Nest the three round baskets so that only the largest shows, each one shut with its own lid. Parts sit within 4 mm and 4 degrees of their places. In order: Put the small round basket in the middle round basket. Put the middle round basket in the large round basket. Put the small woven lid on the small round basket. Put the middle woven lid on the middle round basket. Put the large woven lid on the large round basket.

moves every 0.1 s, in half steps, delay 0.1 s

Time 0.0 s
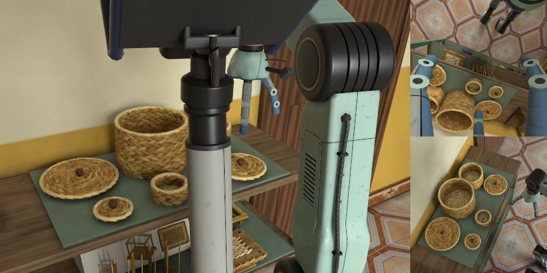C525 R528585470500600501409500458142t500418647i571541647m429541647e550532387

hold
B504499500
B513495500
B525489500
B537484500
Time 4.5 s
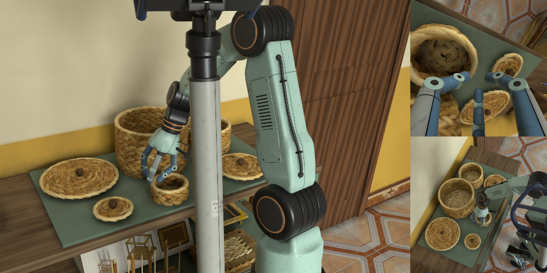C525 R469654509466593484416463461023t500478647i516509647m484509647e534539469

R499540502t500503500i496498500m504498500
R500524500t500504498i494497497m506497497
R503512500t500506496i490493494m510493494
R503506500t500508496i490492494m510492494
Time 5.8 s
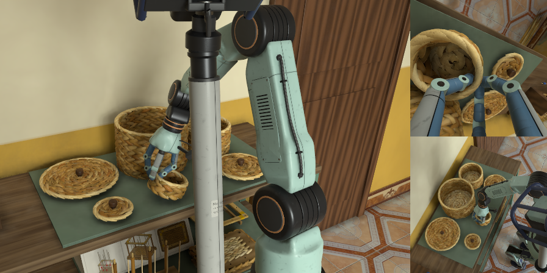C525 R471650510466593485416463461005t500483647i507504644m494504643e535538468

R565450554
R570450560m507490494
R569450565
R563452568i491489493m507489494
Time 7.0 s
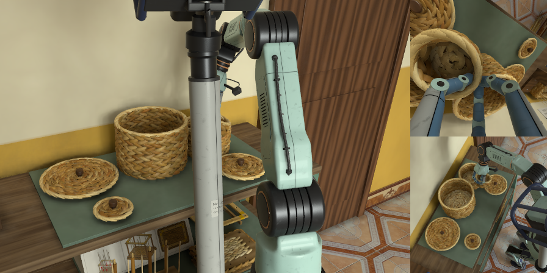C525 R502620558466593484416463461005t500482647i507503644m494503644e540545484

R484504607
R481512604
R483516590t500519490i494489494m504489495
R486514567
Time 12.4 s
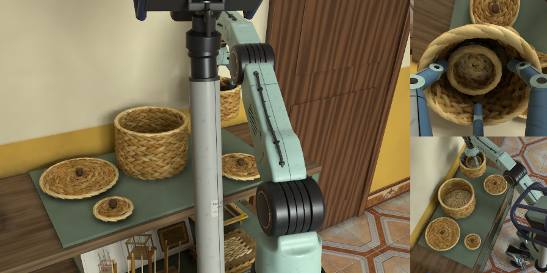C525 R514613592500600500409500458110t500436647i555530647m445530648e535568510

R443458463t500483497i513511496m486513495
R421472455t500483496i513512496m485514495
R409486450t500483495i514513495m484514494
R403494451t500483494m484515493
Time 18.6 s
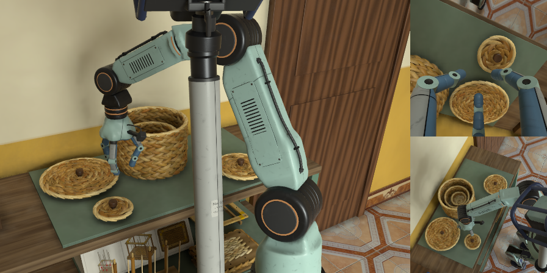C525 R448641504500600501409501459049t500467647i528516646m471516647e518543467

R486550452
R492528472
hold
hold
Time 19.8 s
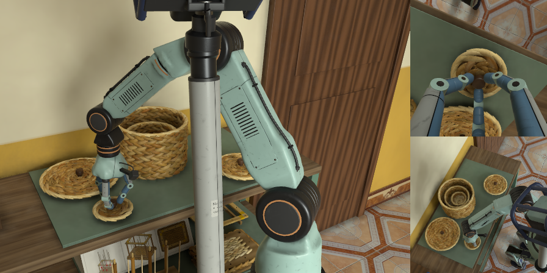C525 R444663491500600500409500459021t500482647i516509647m483509647e510548468

R500504500t500513493i485491491m516491491
Ri485491491m516491491
R500498500t500513494i484491491m516490491
R500478503t500515492i481489488m519488488
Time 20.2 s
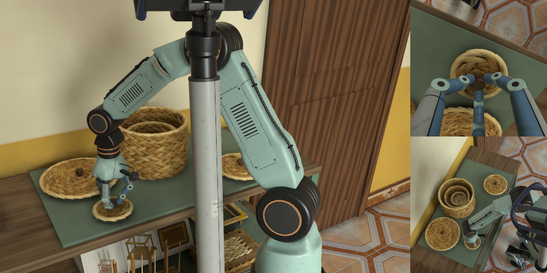C525 R444663491500600500409500459017t500484646i514508646m485509646e509548468

R501452508t500516491i480488487m521487486
R505426522t500517491i480488487
R509412536i479488487m522487486
R510408547t500518490i478487485m523487484
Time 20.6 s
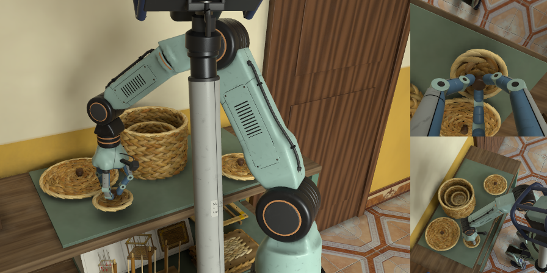C525 R445654493500600500409500458016t500485646i514508645m485508646e514545467

R512410554t500520489i476485483m526485482
R512414557t500521488i475485482m526485481
R511414561
R513420566
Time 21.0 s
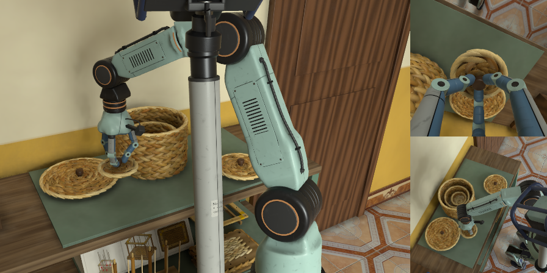C525 R447634504499600500409499458016t500485646i514508645m486509646e520542467

R515428572
R520442582
R521456590
R522472599
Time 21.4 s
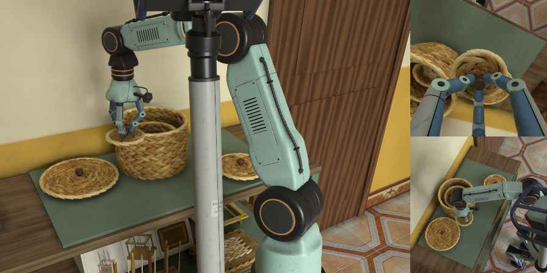C525 R451618520500600500409500459016t500485646i514508645m486509645e521543470

R524486600
R525500601
R525512599
R523530594
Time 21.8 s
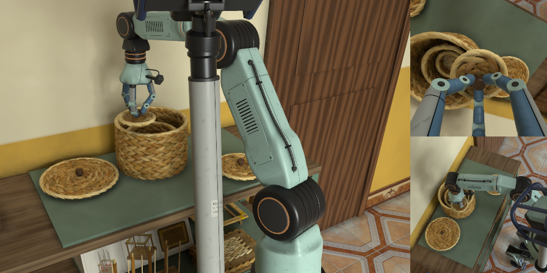C525 R456614542500600500409500458016t500485646i514508645m486509645e518550481

R522546583
R519564568
R515576551
R512574533
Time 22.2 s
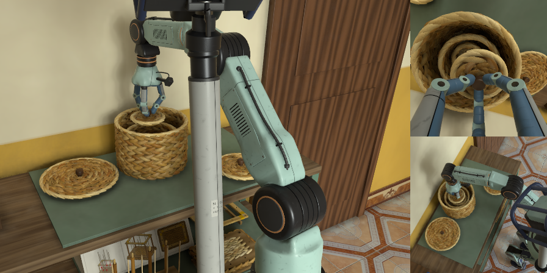C525 R461624560500600499409500458016t500485646i514508645m486509645e515559492

R510560519
R505534507
hold
hold
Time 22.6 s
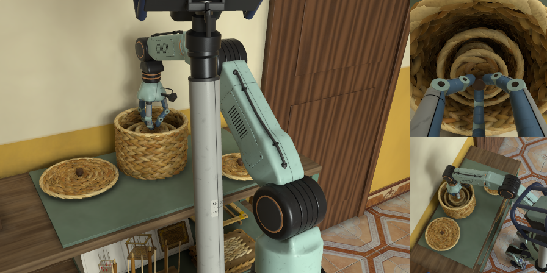C525 R463637565500600500409500458016t500485646i514508645m486509645e514563496

hold
R509532502
R515560504
R512552505
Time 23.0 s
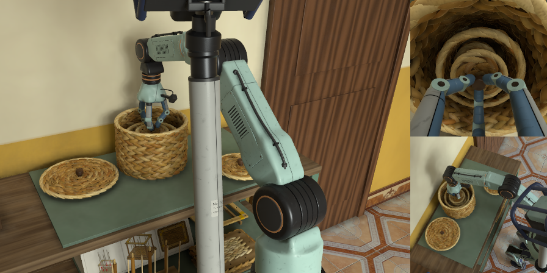C525 R463639565500600500409500458016t500485646i514508645m486508645e514563496

R503526500
R495510496
R490502497
R487500497
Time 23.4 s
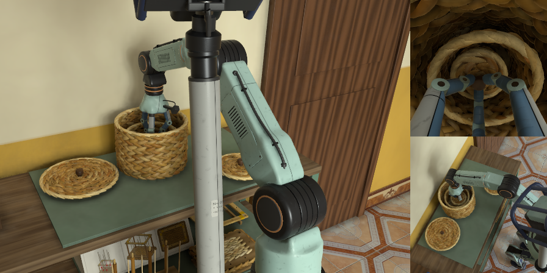C525 R464647565500600500409500459016t500485646i514508645m486509645e514564497

R487500497
hold
hold
R500500500
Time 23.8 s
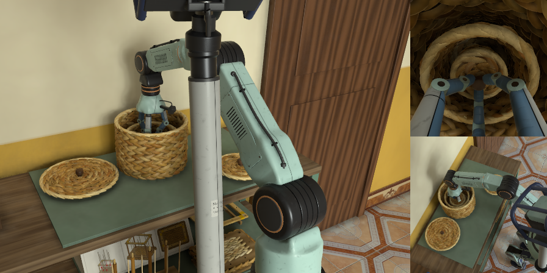C525 R462647565500600500409500459016t500485646i514508645m486509645e513565497

hold
Rt500517491i480489487m520487487
R500498500t500506498i493496497m507495497
Rt500499500i501500500m499501500
R500498500t500497500i503501500m498502500
R500494500t500495499i504502499m496502499
R500482500t500484500i513508500m487507500
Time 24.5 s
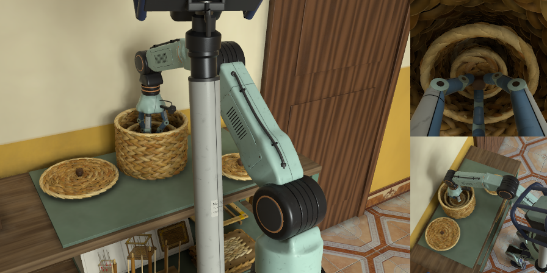C525 R462646565500600500409500459021t500482646i516509646m483510646e513564497

R500466500i512507501m489506501
R500442500t500491501
R500422500
R500416500
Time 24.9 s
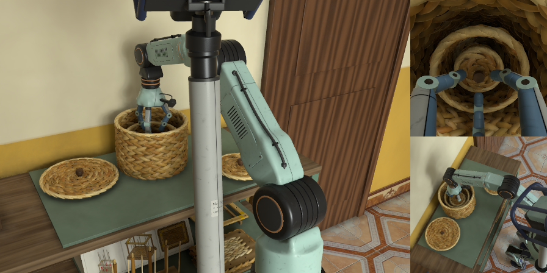C525 R462639565500600500409500459047t500467646i527516646m473516646e514563496

R500424500m499501500
R499456502
R500486500
hold
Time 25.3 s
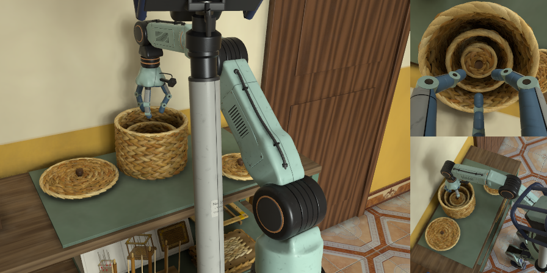C525 R462624565500600501409500459049t500467647i528516646m472517647e514562495

hold
hold
hold
R533498498
R571492496
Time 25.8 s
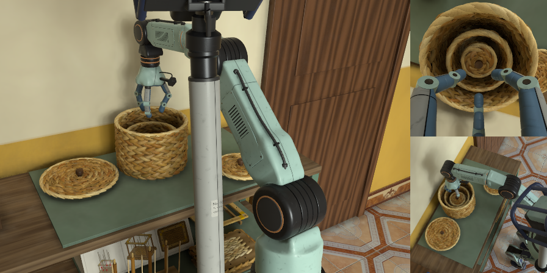C525 R462624565500600500409500459050t500467647i528516646m471517647e514562495

R596486494
R604488493
R609492494
R609498494
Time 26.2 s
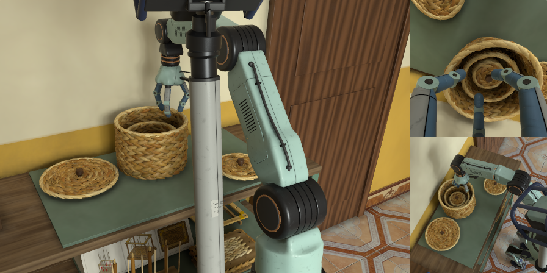C525 R481622564500600500409500458050t500467647i528516646m471517647e525552489

R606512492
R601526491
R593544491
R587560492
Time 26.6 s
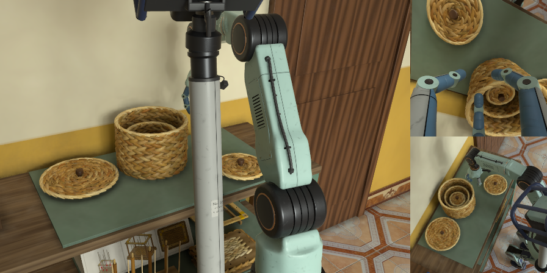C525 R504624562499600500409500458050t500467647i528516646m471517647e535545483

R583568491
R580572491
R579574490
R576574490
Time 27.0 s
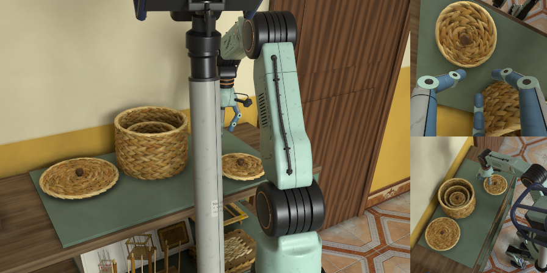C525 R522639560500600500409500458050t500467647i529516646m471517647e540543482

R563562493
R549548494
R527526496
hold
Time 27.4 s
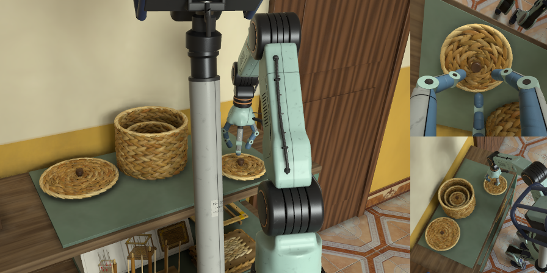C525 R536652559500600500409500458050t500467647i529516646m471517647e543545485

hold
hold
hold
R500520500t500506500i495497500m505497500
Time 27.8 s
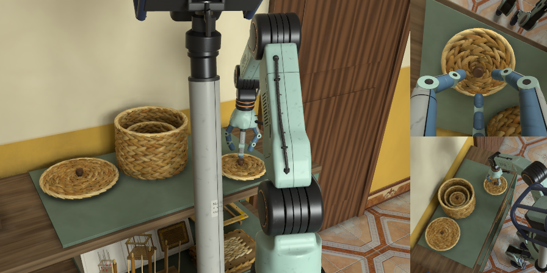C525 R537653559500600500409500458050t500467647i529516646m471517647e543545485

R503540500t500512500i490494500m510494500
R502544501t500513500i490494500m510494500
R502536501t500511500i490494500m511494500
R501522498t500506500i496498500m505497500
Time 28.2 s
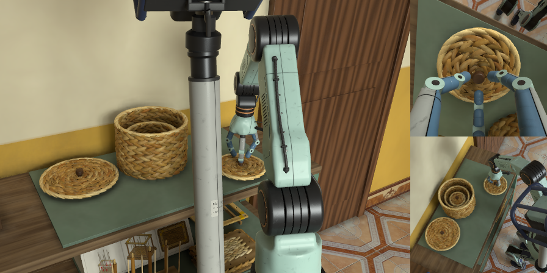C525 R538660559500600500409500458031t500478647i521512647m479512647e543547488

R500510500t500503500i496498500m505497500
R500504500t500504498i495497498m505497498
R500504500t500511494i487492493m513492492
Rt500516491i481489488m519489487
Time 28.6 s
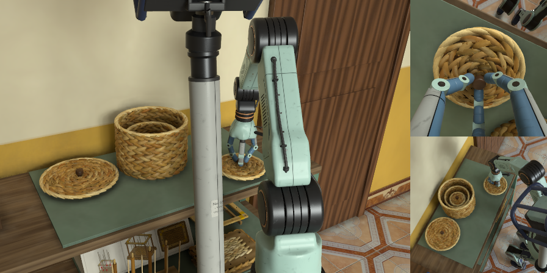C525 R538663559500600500409500458020t500483647i516509647m484509647e543548490

R498498499t500515492i483490489m517490489
R497476500t500517491i480488487m520488487
R494446501t500519490i477487485m523486485
R486418501t500519489i476486484m523486484
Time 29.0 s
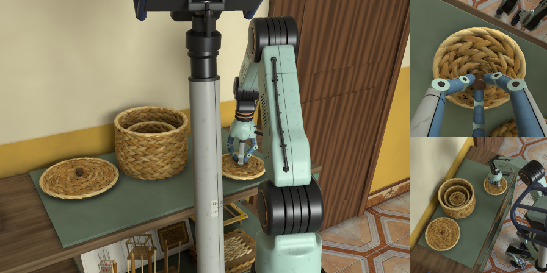C525 R538662559500600500409500458017t500485646i515509646m486509646e543547489

R476402501
R465394505i477486484
R458394504
R449400505i476486484m524486484
